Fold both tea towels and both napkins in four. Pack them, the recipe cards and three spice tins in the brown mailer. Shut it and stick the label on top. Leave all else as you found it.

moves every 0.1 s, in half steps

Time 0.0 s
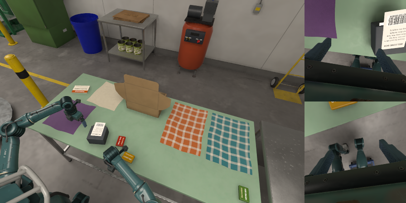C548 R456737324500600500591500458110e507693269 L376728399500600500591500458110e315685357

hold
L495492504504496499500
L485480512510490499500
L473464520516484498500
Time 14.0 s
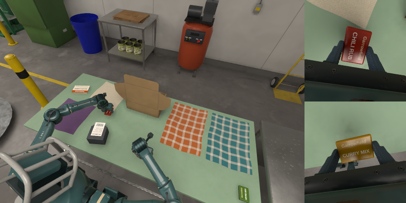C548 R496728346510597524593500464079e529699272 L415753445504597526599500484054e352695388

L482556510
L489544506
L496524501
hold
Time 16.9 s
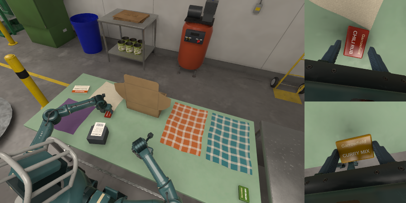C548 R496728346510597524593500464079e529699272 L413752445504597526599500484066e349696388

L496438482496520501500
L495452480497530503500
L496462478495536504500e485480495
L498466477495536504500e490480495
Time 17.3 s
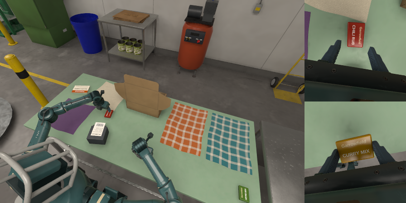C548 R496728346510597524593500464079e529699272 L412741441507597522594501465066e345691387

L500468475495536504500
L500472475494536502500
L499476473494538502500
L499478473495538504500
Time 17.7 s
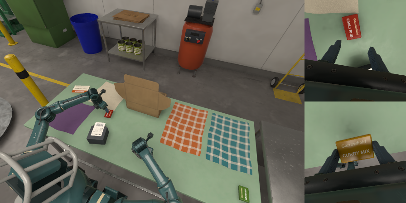C548 R496728346510597524593500464079e529699272 L412735436510598516581501442066e343689387

L501480472495536504500
L499482473495536504494
L498486475495536504500
L498488475495536504500
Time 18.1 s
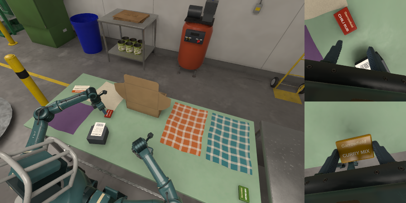C548 R496728346510597524593500464079e529699272 L412731430511599510563501423060e342688387

L500490475497536503500e497492497
L498490477498536505500
L496490478500536506500
L496490478500536506500
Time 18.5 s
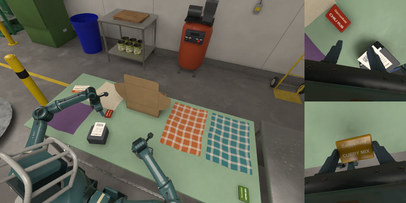C548 R496728346510597524593500464079e529699272 L412729425510599506541501409060e341687386

L496490478499536504500
L496492478498536505500
L498494477498536507500
L498494477500536506500
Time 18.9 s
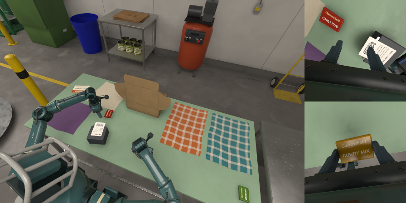C548 R496728346510597524593500464079e529699272 L411728420507600503516502401060e341687386

L498492477499536504500e499492498
L495494479499536504500e499492498
L496496478498536507500e501494497
L497496480500536506500
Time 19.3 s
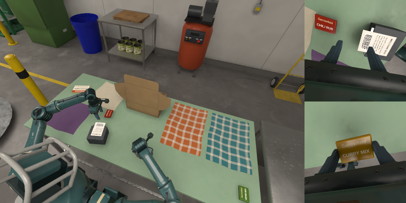C548 R496728346510597524593500464079e529699272 L410726416504600501490501401060e341686386

L498496482499534504500
L497498484499530504500
L498500488499524504500
L500500489499518503500
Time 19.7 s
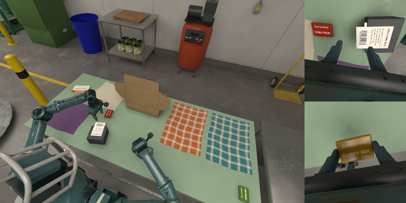C548 R496728346510597524593500464079e529699272 L410726412501600500468500405060e341686386

hold
L499500498500502500500
hold
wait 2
B500503500
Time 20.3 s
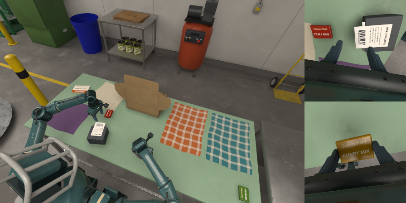C548 R496728346510597524593500464079e529699272 L410726412500600500464500407060e341686386

B500506500
B500509500
B500512500
B500515500
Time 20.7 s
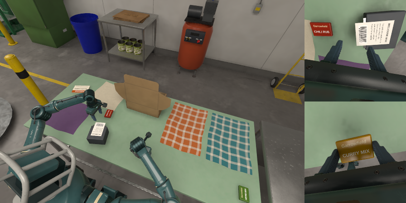C548 R493728347510597524593500464079e526699274 L407726413500600500465500407060e338686387

B500518500
B500521500
B500524500
B500526500
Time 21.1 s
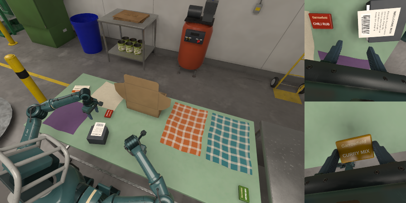C548 R485728350510597524593500464079e518699277 L399726416500600500464500407060e330686390

B500528500
B500531500
B500533499
B500535499
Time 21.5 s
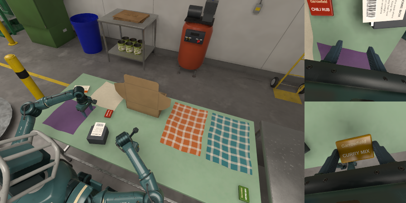C548 R473728354510597524593500464079e506699281 L387726420500600500464500407060e318686394

B500536500
B500537500
B500539500
B500540500
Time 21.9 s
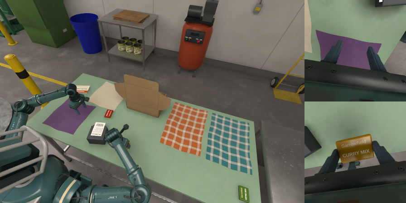C548 R459728360510597524593500464079e492699286 L373726426500600500464500407060e304686400

B500541500
B500541500
B500541500
B500542500
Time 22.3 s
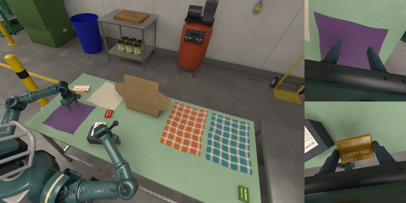C548 R443728366510597524593500464079e476699292 L357726432500600500464500407060e288686406

B500542499
B500541499
B500540500
B500539500
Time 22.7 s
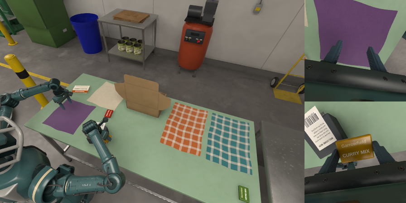C548 R427728372510597524593500464079e460699298 L341726438500600500464500407060e272686412

B500539500
B500537500
B500536500
B500534500
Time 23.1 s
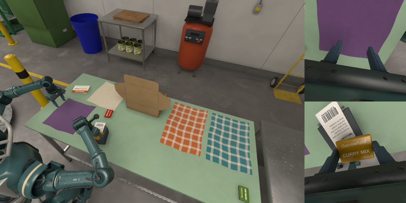C548 R412728378510597524593500464079e446699304 L327726444500600500464500407060e258686418

B500532500
B500529500
B500527499
B500524499
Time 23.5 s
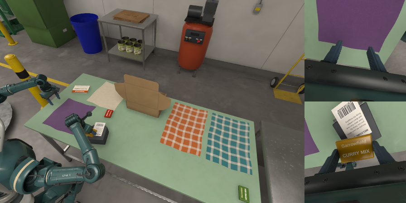C548 R401728382510597524593500464079e434699308 L315726448501600500464500407060e246686422

B500522500
B500520500
B500517500
B500514500
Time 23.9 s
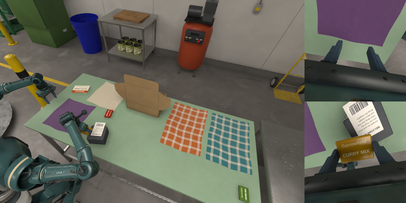C548 R393728385510597524593500464079e426699311 L307726451501600500464500407060e238686425

B500510500
B500507500
B500504500
hold
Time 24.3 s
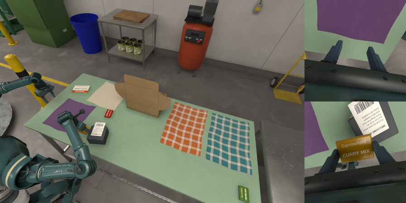C548 R390728386510597524593500464079e423699312 L304726452500600500464500407060e235686427

hold
hold
R495500521500496500500
R489500546500492500500
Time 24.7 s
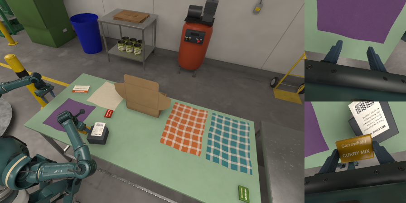C548 R390728387509596525594500465079e423699314 L304726452500600500464500407060e235686427

R485502571500488500500
R481504585500486500500
R484506593500484500500
R486506594502484499500
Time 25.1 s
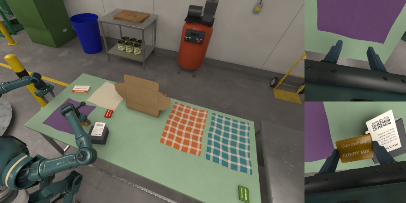C548 R386729404507597524597500474079e421696329 L304726452500600500464500407060e235686427

R492508592503482501500e479490567
R497510588503484501500
R504512590502490499500
R509520592
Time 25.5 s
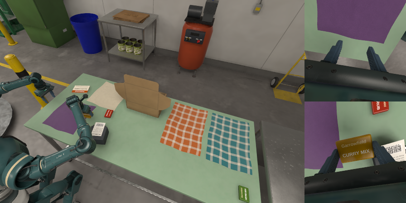C548 R385731422504597525599500484079e416695343 L304726452500600500464500407060e235686427

R512528595
R515536597
R518542593
R520548586
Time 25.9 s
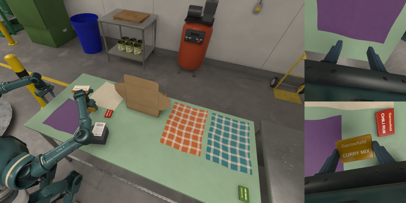C548 R388739442504597525599500485079e408698357 L304726452500600500464500407060e235686427

R519554572
R516558558
R513560542
R510562528
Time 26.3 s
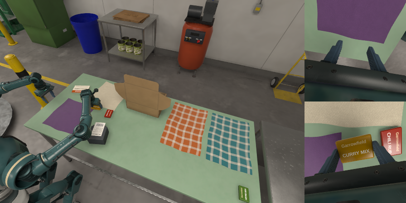C548 R390751454504597525599500485079e401703366 L304726452500600500464500407060e235686427

R507556514
R505544507
R501522504
R500508500
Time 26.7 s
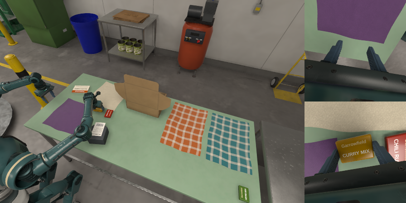C548 R391760456504597525599500485079e400708368 L304726452500600500464500407060e235686427

hold
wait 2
R500500500
R500502500
R500504500
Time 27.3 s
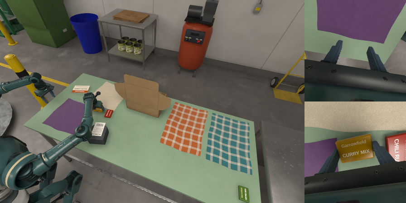C548 R391760456504597525599500485079e400708368 L304726452500600500464500407060e235686427

R500506500
hold
R500504500
R500504500
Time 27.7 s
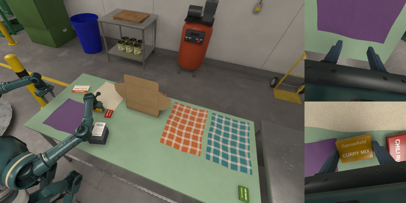C548 R391761456504597525599500485079e401708368 L304726452500600500464500407060e235686427

R500506500
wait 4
R500502500
R500504500
R500506500
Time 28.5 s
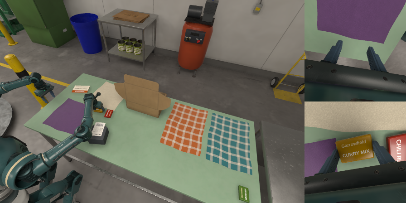C548 R391762456504597525599500485079e401709368 L304726452500600500464500407060e235686427

R500500500
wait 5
R500498500501500502513
hold
R501498502
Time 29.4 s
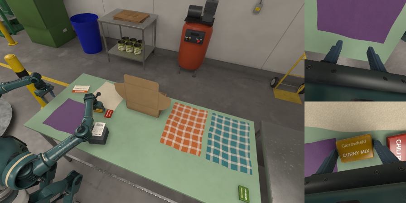C548 R391762456504597525599500485092e401709367 L304726452500600500464500407060e235686427

hold
R498498501
hold
hold
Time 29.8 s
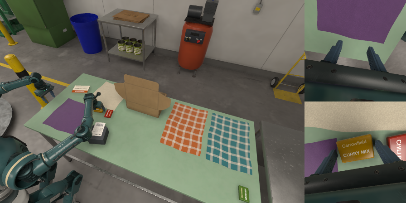C548 R391762456503597525599500485092e401709368 L304726452500600500464500407060e235686427

hold
R499474498 L498508501
R498448494500502500483 L498516501
R497434492500506500500 L496522501
